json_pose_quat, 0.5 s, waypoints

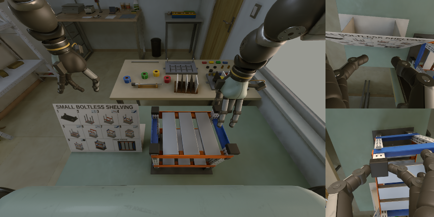R 410 -229 1069, -1 1 -100, -100 1 1, 27, tips 0 -24 145, 23 78 145, 0 21 146, -23 79 145. L 467 300 1119, -1 -1 -100, -1 -100 1, 41, tips 0 30 145, 23 -99 133, 0 -29 147, -23 -95 135. Base. Head 0 52. Camera 130 0 1418, 62 0 -79, 0 -100 0
{"right": {"position": [0.410, -0.229, 1.069], "rotation": [0.000, -0.705, 0.709, 0.010], "gripper": 0.027, "thumb": [0.000, -0.024, 0.145], "index": [0.023, 0.078, 0.145], "middle": [0.000, 0.021, 0.146], "ring": [-0.023, 0.079, 0.145]}, "left": {"position": [0.467, 0.300, 1.119], "rotation": [0.005, 1.000, -0.004, -0.006], "gripper": 0.041, "thumb": [0.000, 0.030, 0.145], "index": [0.023, -0.099, 0.133], "middle": [0.000, -0.029, 0.147], "ring": [-0.023, -0.095, 0.135]}, "base": [0.000, 0.000, 0.000], "head": [-0.001, 0.901]}

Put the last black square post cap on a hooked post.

{"right": {"position": [0.409, -0.229, 1.058], "rotation": [0.006, -0.707, 0.707, 0.014], "gripper": 0.012, "thumb": [0.000, -0.014, 0.142], "middle": [0.000, 0.006, 0.141]}, "left": {"position": [0.467, 0.300, 1.120], "rotation": [0.003, 1.000, -0.002, -0.011], "gripper": 0.042, "thumb": [0.000, 0.031, 0.145], "index": [0.023, -0.102, 0.129], "ring": [-0.023, -0.099, 0.132]}, "base": [-0.001, 0.000, 0.000]}
